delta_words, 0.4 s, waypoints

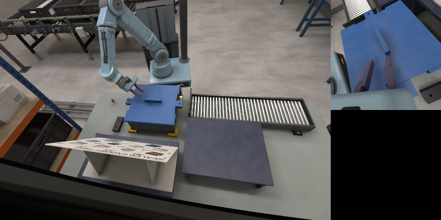R -227 631 586, 73 58 -36, -44 0 -90, 27. Base. Camera 813, -9 80 59, 99 12 0

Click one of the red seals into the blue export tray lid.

R left 110 down 35 away 57 tipaway 1 cw 26 tipleft 1 B500500500
